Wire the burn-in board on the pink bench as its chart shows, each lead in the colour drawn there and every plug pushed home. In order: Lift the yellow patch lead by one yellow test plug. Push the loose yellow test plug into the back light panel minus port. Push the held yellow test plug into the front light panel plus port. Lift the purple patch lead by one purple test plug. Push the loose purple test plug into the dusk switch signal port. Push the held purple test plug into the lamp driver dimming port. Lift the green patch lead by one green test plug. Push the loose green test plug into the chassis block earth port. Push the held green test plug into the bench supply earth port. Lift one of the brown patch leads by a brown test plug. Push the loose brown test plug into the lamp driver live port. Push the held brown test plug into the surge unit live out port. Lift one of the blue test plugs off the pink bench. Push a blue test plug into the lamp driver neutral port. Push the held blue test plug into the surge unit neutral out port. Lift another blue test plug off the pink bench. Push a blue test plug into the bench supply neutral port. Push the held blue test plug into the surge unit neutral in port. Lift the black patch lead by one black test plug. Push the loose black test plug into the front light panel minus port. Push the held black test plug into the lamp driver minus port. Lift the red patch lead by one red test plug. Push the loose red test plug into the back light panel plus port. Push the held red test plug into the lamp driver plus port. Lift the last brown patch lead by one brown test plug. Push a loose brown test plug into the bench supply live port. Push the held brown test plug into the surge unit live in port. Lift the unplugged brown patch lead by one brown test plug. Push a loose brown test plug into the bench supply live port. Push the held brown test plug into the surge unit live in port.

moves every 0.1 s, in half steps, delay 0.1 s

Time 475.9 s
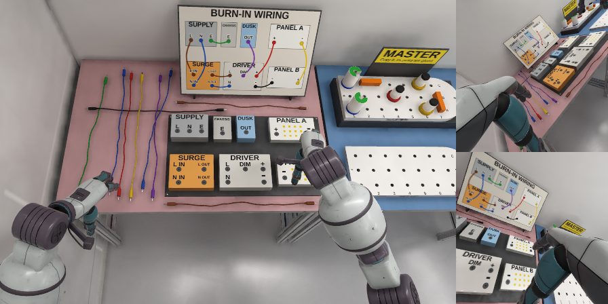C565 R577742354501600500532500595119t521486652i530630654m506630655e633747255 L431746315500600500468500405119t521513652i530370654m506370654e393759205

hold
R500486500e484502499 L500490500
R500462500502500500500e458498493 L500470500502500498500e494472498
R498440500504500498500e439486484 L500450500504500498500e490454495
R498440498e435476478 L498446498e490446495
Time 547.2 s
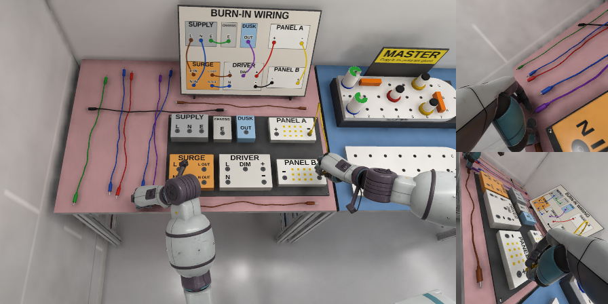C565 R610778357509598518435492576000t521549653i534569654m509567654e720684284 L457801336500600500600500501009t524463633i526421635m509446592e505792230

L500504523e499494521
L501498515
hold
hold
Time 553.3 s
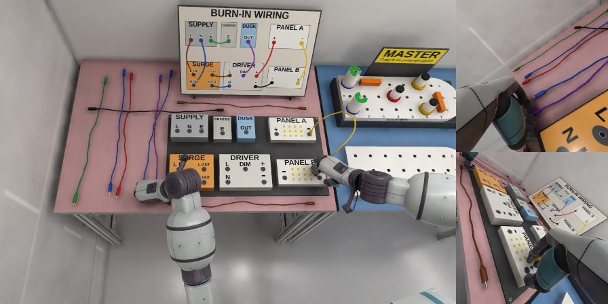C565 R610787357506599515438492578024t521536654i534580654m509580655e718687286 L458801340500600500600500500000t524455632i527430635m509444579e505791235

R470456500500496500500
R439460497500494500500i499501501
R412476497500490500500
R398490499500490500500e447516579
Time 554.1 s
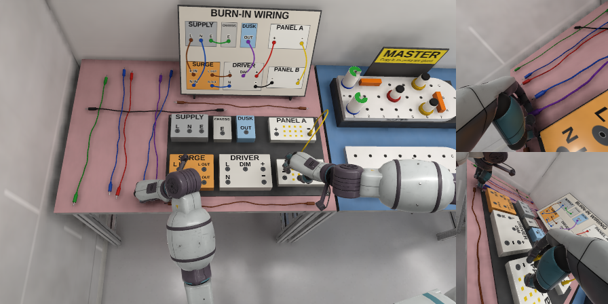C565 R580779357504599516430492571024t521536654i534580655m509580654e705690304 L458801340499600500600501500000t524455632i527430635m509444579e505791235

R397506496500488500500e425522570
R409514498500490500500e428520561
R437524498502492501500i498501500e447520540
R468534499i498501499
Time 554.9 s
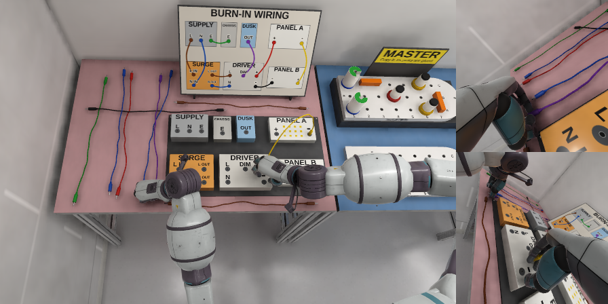C565 R558785356503599517424491564024t521536654i533580654m509580654e686699322 L458801340500600500600500500000t524455632i527430635m509444579e505791235

Ri499501501
hold
Ri500501501m500500501
Rt499493501i499510502m499496498
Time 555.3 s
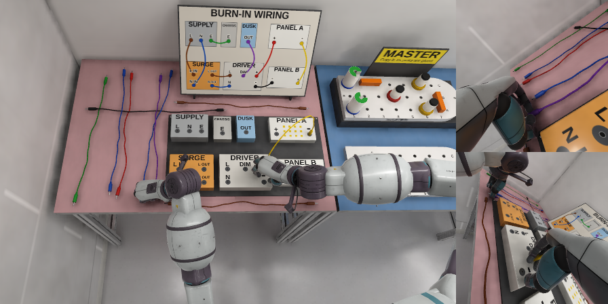C565 R557785356503599517424491564024t521536654i534580655m509580654e686699321 L458801340500600500600500500000t524455632i527430635m509444579e505790235

Rt500476502i496526503m498484480
Rt500461500i492538500m499472455
Rt501461497i493535496m500480451
Ri493522495m501496467
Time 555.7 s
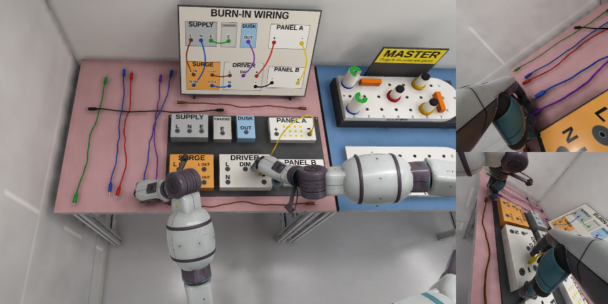C565 R557785356503599517424491564059t521505655i528614657m507556620e686699321 L458801340500600500600500500000t524455632i527430635m509444579e505791235

Rt500487497i494510497m501499485
Rt500495499i496504499m501500493
Rm501499495
hold
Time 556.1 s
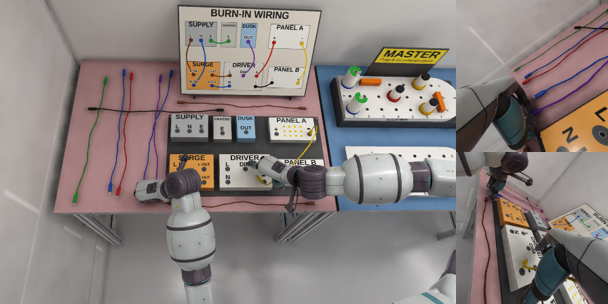C565 R557785356503599517424491564085t521486652i522630653m508554595e686699321 L458801340500600500600500500000t524455632i527430635m509444579e505791235

hold
hold
hold
hold
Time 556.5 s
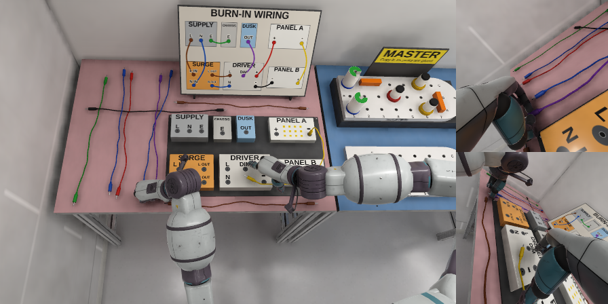C565 R557785356503599517424491564085t521486652i522628653m509554593e686699321 L458801340500600500600500500000t524455632i527430635m509444579e505791235

hold
hold
hold
hold
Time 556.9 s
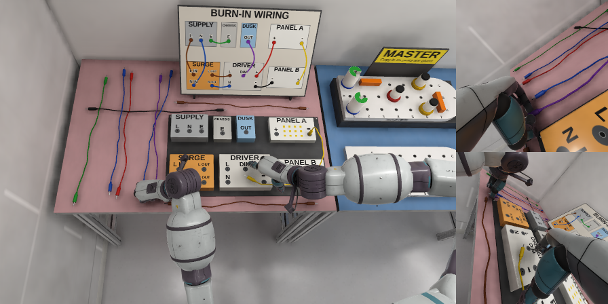C565 R557785356503599517424491564085t521486652i522628653m509554593e686699321 L458801340500600500600500500000t524455632i527430635m509444579e505791235

hold
hold
hold
hold
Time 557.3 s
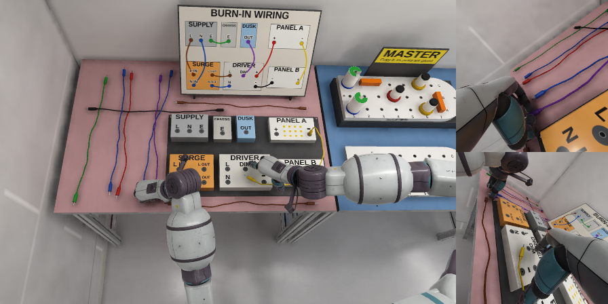C565 R557785356503599517424491564085t521486652i522628653m509554593e686699321 L458801340500600500600500500000t524455632i527430635m509444579e505791235

Li503512493
hold
Ri501501500m499500503
Ri505502500m498504521
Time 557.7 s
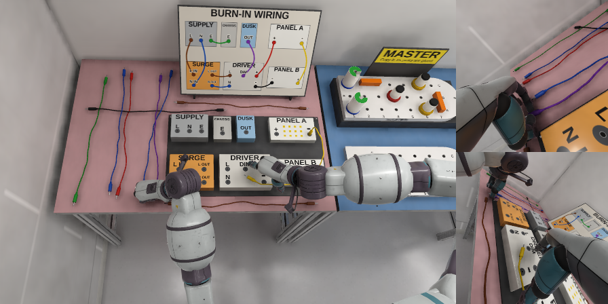C565 R557785356503599517424491564085t521486652i522628653m509554593e686699321 L458801340500600500600500500000t524455632i530431635m509444579e505791235

Ri508502500m498528549
Ri508501500m500558554
Ri507500500m502568534
Rm502540512
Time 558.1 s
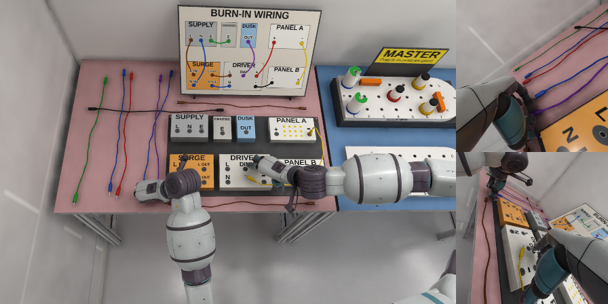C565 R557785356503599517424491564105t521486652i530627654m507596651e686699321 L458801340500600500600500500000t524455632i531431635m509444579e505791235

Rm501522500
hold
R500498500t500501500i501503499m500500499 Lt503492497
R500484500t500504501i501499499m500492500 Lt501497499i499504498
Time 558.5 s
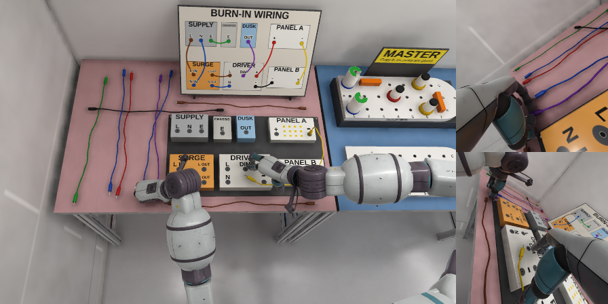C565 R557785356503599517424491564119t522486652i533624655m509629654e686699321 L458801340500600500600500500000t524455632i531431635m509444579e505791235

R502464501t500507501i500496499m500489500 Lt500501500i500499500
R506438502t500509501i500494499m500489500
R511420504501500496500t500510500i500495498m500490500e513454499
R524408509505502493500t500511500i500494499m500490500e519442494 Lt500501500i500499500
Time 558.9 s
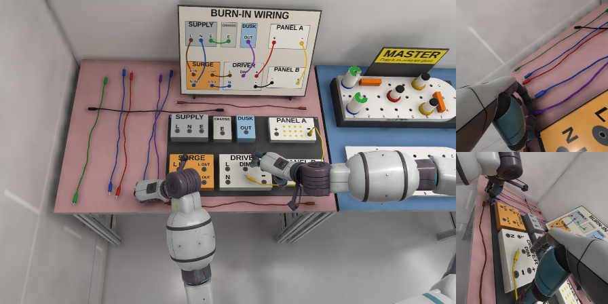C565 R558776356503598517424491564100t522495653i533617655m509615654e688696321 L458801340500600500600500500000t524457633i530430635m509444579e505791235

R544404514507502488500t500511500i500492500m500490500 L500500500t500502500i500498500
R565406520511504483500t499511500i500491500m500489500 L500484500t500507501i499492500m500501503
R580408525514504480500t500511500i500490500m500489500 L502464501t501509501i498490500m500501507
R590410529515504476500t500511500i500490500m500489500 L508438503500506500500t500505500i497493500m500500507
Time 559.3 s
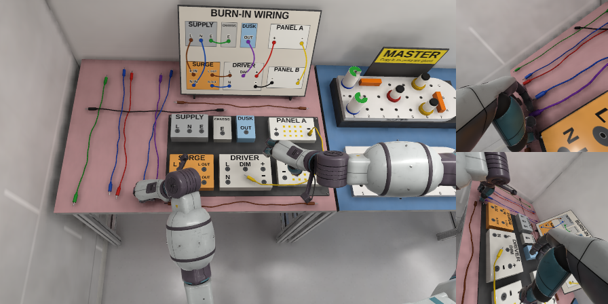C565 R568757360512597523424494565075t521509653i533607655m509602654e694684318 L458799340500600500600500500006t524461633i530424635m509445581e505790235

R593410532515504476500t500511500i500489500m500489500e543452458 L518422504498516499500t500501500i497498501m500500507
R586418527515506478500t500510500i500489500m500489500e538458461 L531418509498532499500t500498500m500501506e473494516
R574428525514506480500t500509500i500489500m500489500 L542424513498548499500m499501505e468496505
R556444521511504483500t500509500i500489500m500495500 L549432516501556498500e470496500
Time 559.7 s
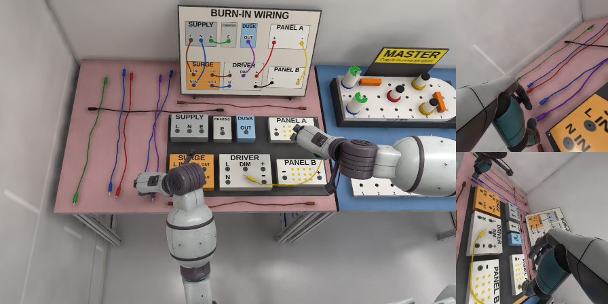C565 R587739366526591533426497567047t521522653i533593655m509587654e703675309 L462784341499600500599501485010t524464633i527420636m509446590e502789239

R539462515507502488500t500509500i500495500m500497500 L556440516501560498500m500500502
R521480508t500503500i500495500 L560448518499560497500
R508492503t500503500 L561456518499560497500
Rt500501500i500498500 L565466520501560498500e478496502
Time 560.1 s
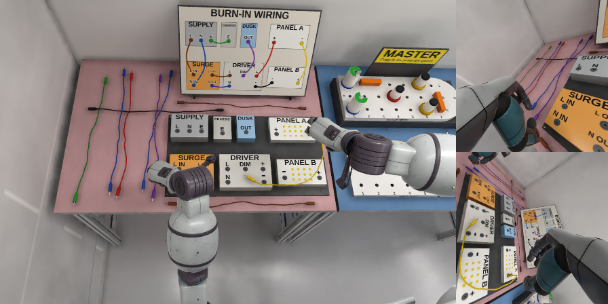C565 R594732369533587536426499568033t521531653i533584655m509583654e707673304 L474772345499600499584500446009t524463633i526420636m509446593e497788239

Rt500506499i500497499m500497499 L569478521501560498500e445492499
Rt500502500i500499500m501500500 L575488523501560498500e413484498
Rt500502500i500498500m500499500 L575498523501560496500e399476497
Rt500499500i500501500m500501500 L579506523500560496500e410474501
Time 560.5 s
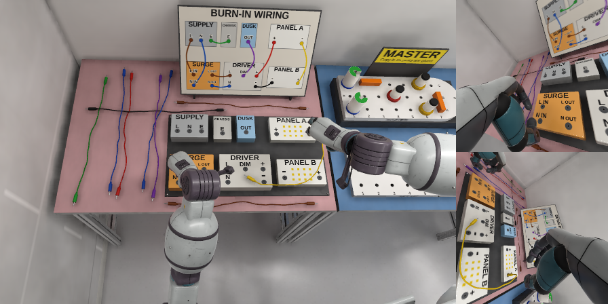C565 R594732369533587536427500568027t522534653i533582654m509582654e707673304 L488768349498600500555501416009t524463633i526420636m509446593e486786240

Rm500501500 L582512522500560496500e443480504
Ri500501500 L583512522500560496500
L585512523500560494500
L585510525500560494500
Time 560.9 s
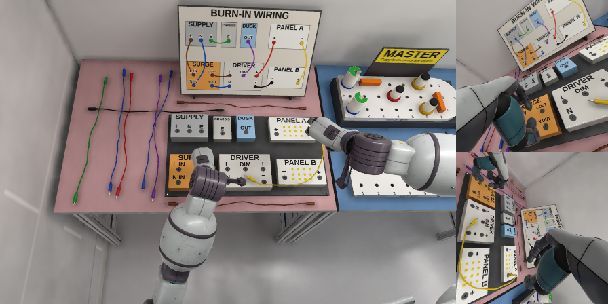C565 R594732369533587536427500568029t521533653i533583654m509583654e707673304 L505770353498600499516500401009t524463633i526420636m509446593e473782241

L585512525500560496500
L583514524500560496500
L583514524500560496500
L577528522500556496500
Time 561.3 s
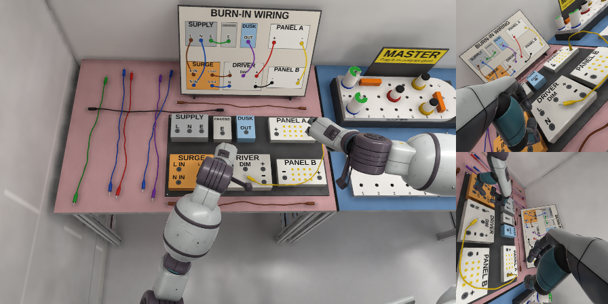C565 R594732369533587536427500568029t521533653i533583654m509583654e707673304 L522772358498600499474499403009t524463633i526420636m509446593e473780247

L569546521501550496500
L546558513501534496500
L521550506501516496500
L506532500
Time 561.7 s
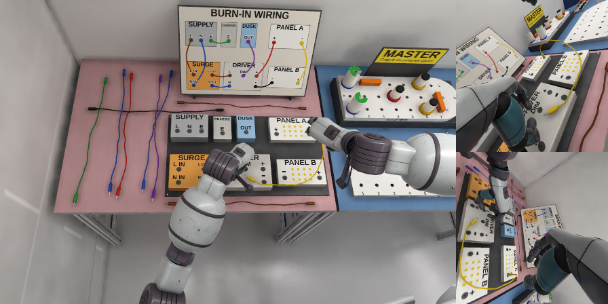C565 R594732369533587536427500568029t521533653i533583654m509583654e707673304 L534781361499600500446499416009t524463633i526420636m509446593e473778251

L500516500
hold
hold
hold
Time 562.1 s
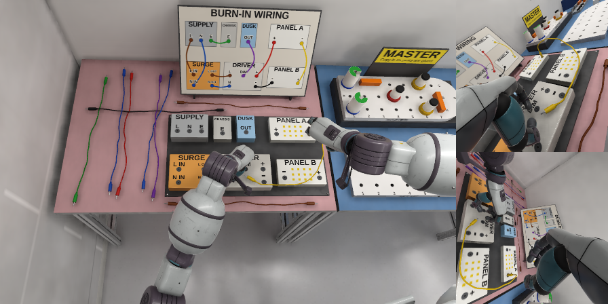C565 R594732369533587536427500568029t521533653i533583654m509583654e707673304 L534784361500600500446500416009t524463633i526420636m509446593e473779249

L500500500
L503502497
L515506488
L528514483
L534518478
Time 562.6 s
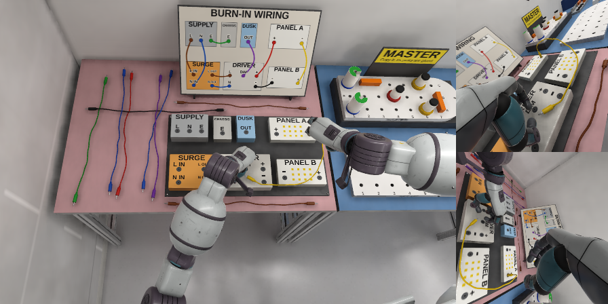C565 R594732369533587536427500568029t521533653i533583654m509583654e707673304 L536785360500600500446500416009t524463633i526420636m509446593e474779248

L530520481
L522522487
L511518493
L505510498
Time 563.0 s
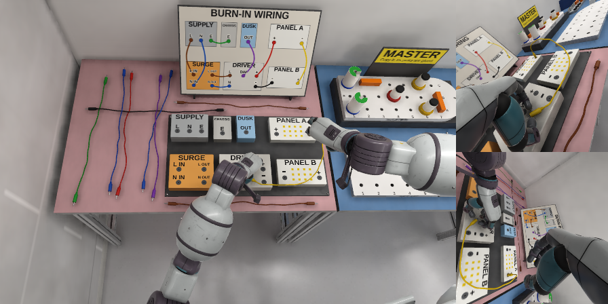C565 R594732369533587536427500568029t521533653i533583654m509583654e707673304 L541789356500600500446500416009t524463633i526420636m509446593e477782245

hold
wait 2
L500502500
L501504498t500499500i500502500
L501504498t500496500i500505500
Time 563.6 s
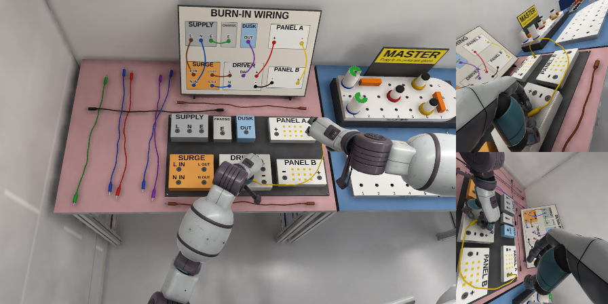C565 R594732369533587536427500568029t521533653i533583654m509583654e707673304 L542790356500600500446500416009t524463633i526420636m509446593e477782244

Li500505500
Lt500496500i501505500
Li501505500
Lt500497500i501505500
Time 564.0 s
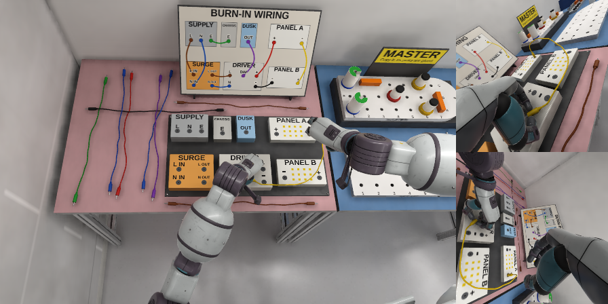C565 R594732369533587536427500568029t521533653i533583654m509583654e707673304 L542790356500600500446500416003t524459633i527426635m509446593e477782244

Lt500501500i499500500
Lt500497498i500503498m500500499
Lt501492495i501507496m500501496
Lt501488494i502510494
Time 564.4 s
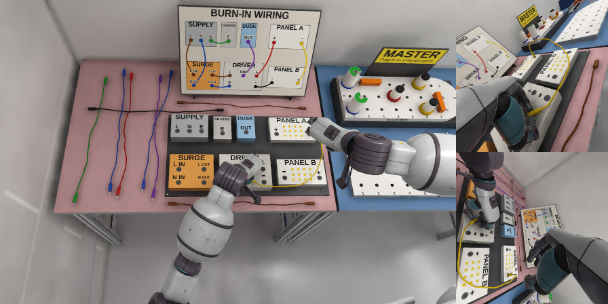C565 R594732369533587536427500568029t521533653i533583654m509583654e707673304 L542790356500600500446500416001t524458633i527429635m509446593e477782244

Lt502490495i502509495m500500496
Lt502489496i502510496m500500496
L500500500m500500496
Lm500500496
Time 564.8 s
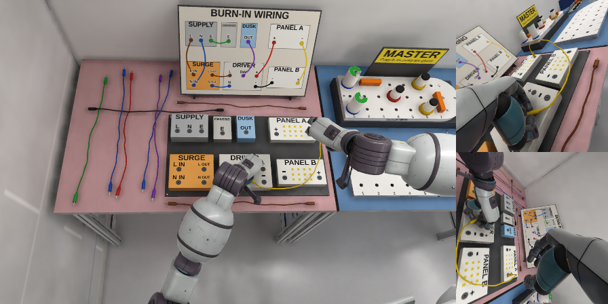C565 R594732369533587536427500568029t521533653i533583654m509583654e707673304 L542790356500600500446500416000t524456632i528430634m509446587e477782244

Lm500500496
hold
Lm500500497
hold
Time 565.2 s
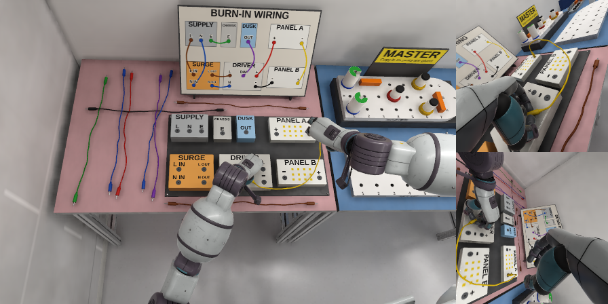C565 R594732369533587536427500568029t521533653i533583654m509583654e707673304 L542790356500600500446500416000t524456632i528430635m509446582e477782244

Li501510494m500499498
hold
Lm500498498
hold
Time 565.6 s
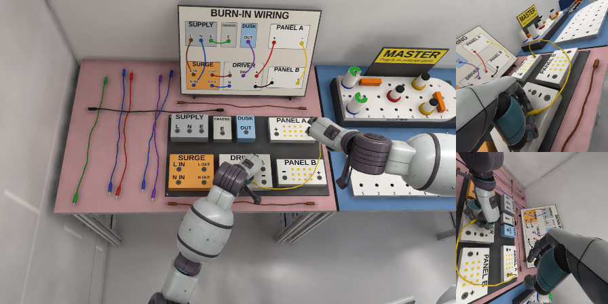C565 R594732369533587536427500568029t521533653i533583654m509583654e707673304 L542790356500600500446500416000t524456632i527430634m509444579e477782244

hold
R494484517494510504500 L500478500
R484468537488520510500 L499452502500498500500
R472446558483530517500 L501416509503496497500
R467436571478538520500 L501394513509492493500e474470542
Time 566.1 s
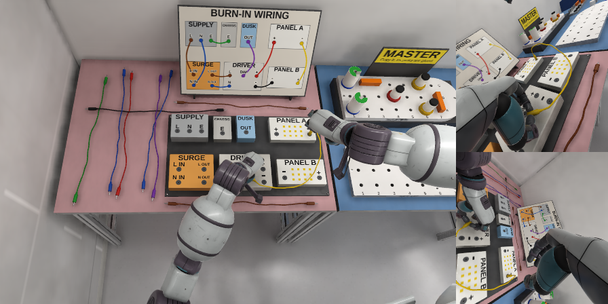C565 R592728373532590529433500574029t521533653i533582654m509583654e704671307 L542784356500600501447501415000t524456632i527430634m509444578e477781246

R464426580475544523500 L505378521521486484500e474476531
R463424582473546526500 L504374529531480475500
R463426582473546526500e436466551 L507382533537474469500e498500499
R468422582474546524500e435464548 L511386538540472468500e501502496
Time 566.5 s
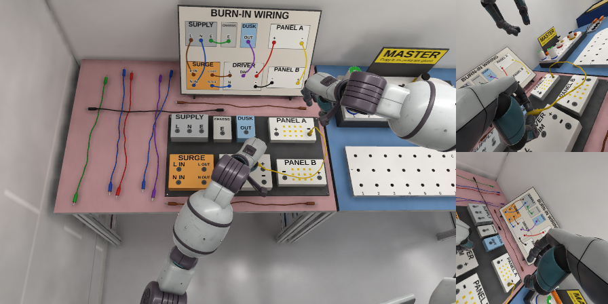C565 R585714388520598502458506591029t521533653i533582654m509583654e693666318 L543760362512598517458520412000t524456632i527430634m509444578e474778252

R469422584474548524500e432466545 L514396548542472468500e506502496
R468428582474546524500e432474545 L517412558542472467500e517508495
R469432578476544523500e434476540 L521424570544470467500e515506501
R472436571479540522500e438478535 L527436578544470467500e518504509
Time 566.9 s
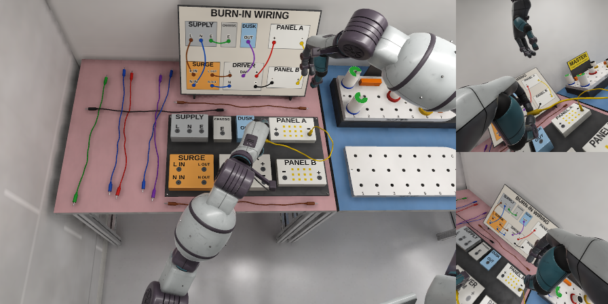C565 R577698404500598479487520597029t521533653i533582654m509583654e679659328 L547738373526585546484551416000t524456632i527430634m509444578e475778252

R479450556483532517500 L531450588544470467500e534504512
R485464541489524513500 L535464596544470467500e558508515
R492480521495514507500 L538472599543472469500e583512518
R499492508 L537480595540476472500e597512519
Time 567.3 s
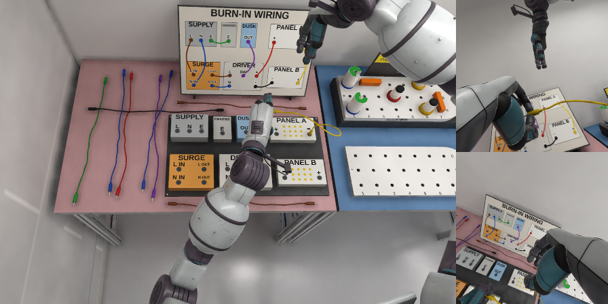C565 R572689414483594470505531595029t521533653i533582654m509583654e668655333 L553727393531561573514573433000t524456632i527430634m509444578e482778256

L532488574532480478500e591510514
L522494549523486485500e571506509
L510498525514492492500e542504503
L503502510
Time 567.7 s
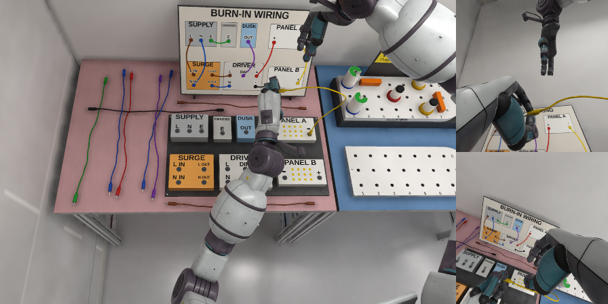C565 R573688415483594470506531595029t521533653i533582654m509583654e667655334 L558723407529542586532581450000t524456632i527430634m509444578e497779260

hold
hold
hold
hold
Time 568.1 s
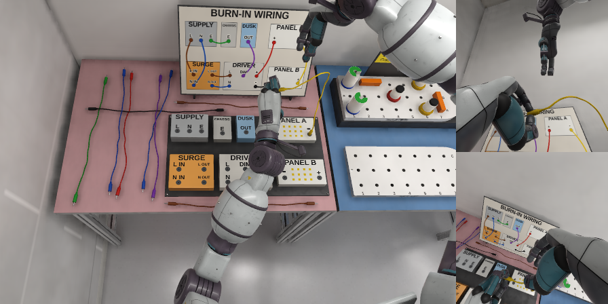C565 R572688414483594470506531595029t521533653i533582654m509583654e667655334 L558723407528540587533581452000t524456632i527430634m509444578e499779260

hold
hold
hold
hold
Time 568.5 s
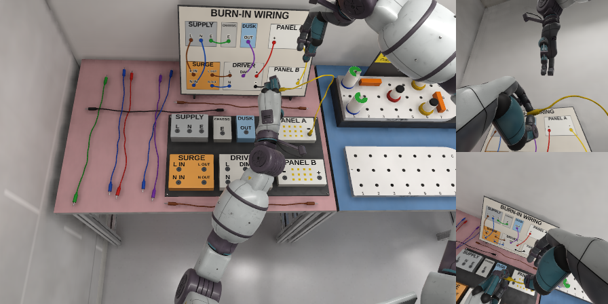C565 R572688414483594470506531595029t521533653i533582654m509583654e667655334 L558723407528540587533581452000t524456632i527430634m509444578e500779260

hold
hold
R501504498497502501500
R506514489490510509500
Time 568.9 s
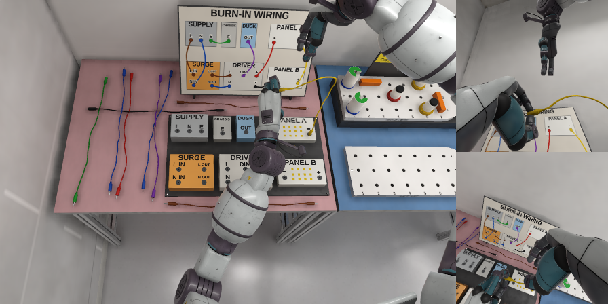C565 R572688414483594470506531595029t521533653i533582654m509583654e667655334 L558723407528540587533581452000t524456632i527430634m509444578e500779260

R513526477482520519500
R519540466476528530500
R523544460472534535500
R525550456468536535500
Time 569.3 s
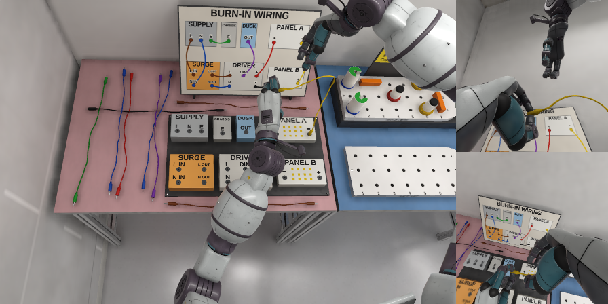C565 R574694409464586463514544589029t522533653i533582654m509583654e673660332 L558723407528540587533581452000t524456632i527430634m509444578e499779260

R522550457467536537500
R514554467467536537500
R504554482468536535500e546542468
R488550515475528527500e512532492 Lt504490496i502510495
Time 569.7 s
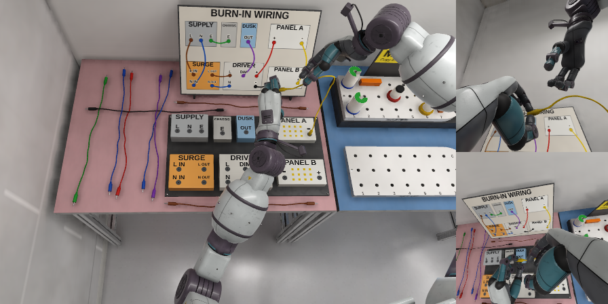C565 R576703401435565459521566572029t521533653i533582654m509583654e686670324 L558723407528540587533581452000t524456632i527430634m509444578e499779260

R473542545484518520500e479524516
R467528556492510510500
R473520545
R485506524
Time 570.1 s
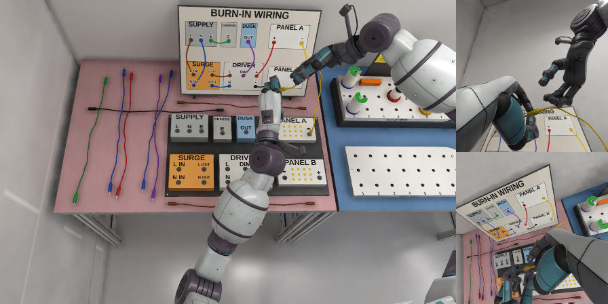C565 R571711409424552461521576562029t521533653i533582654m509583654e684675326 L558724407528540587533581452000t525456632i527430635m509444578e500779260

hold
hold
hold
hold
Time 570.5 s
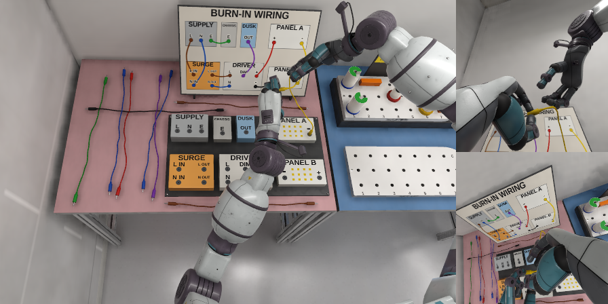C565 R570711411424552462521576562029t521533653i533582654m509583654e681676328 L558723407528540587533581452000t525456632i527430635m509444578e500779260

hold
hold
R500500500
hold
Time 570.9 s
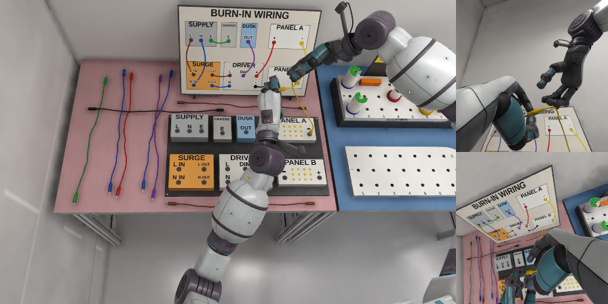C565 R570711411424552462521576562029t521533653i533582654m509583654e681676328 L558723407528540587533581452000t525456632i527430635m509444578e500779260

hold
hold
hold
hold
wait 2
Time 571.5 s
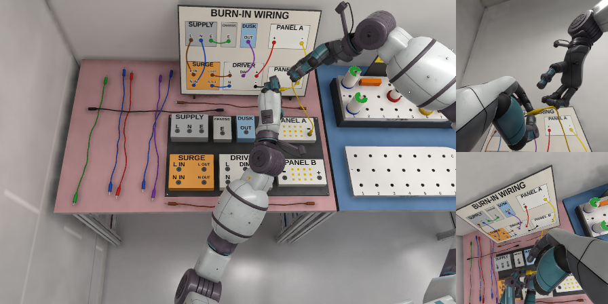C565 R570711411424552462521576562029t521533653i533582654m509583654e681676328 L558723407528540587533581452000t525456632i527430635m509444578e500779260

hold
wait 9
R491516495499500497500
R485532490500500496500
R476542485500500496500
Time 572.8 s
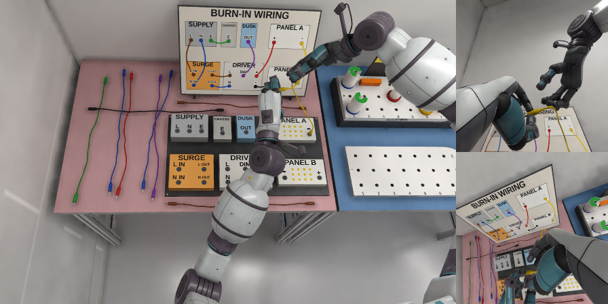C565 R569713410424553462522576562029t521533653i533582654m509583654e681676328 L558723407528540587533581452000t525456632i527430635m509444578e500779260

R476540485500500496500
R477534483
R480526484
R489514490
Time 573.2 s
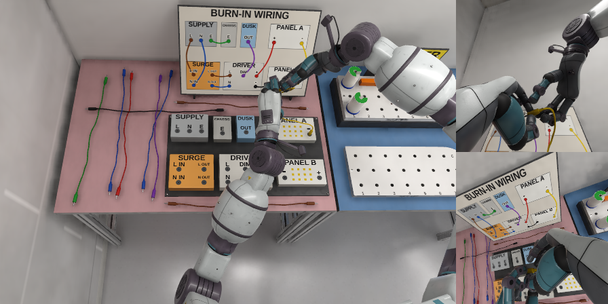C565 R564721407426555461524575562029t521533653i533582654m509583654e680678329 L558723407528540587533581452000t525456632i527430635m509444578e500779260

hold
hold
Rt500501500i500499500m500499500
R500502500t500504500i500496500m500496500
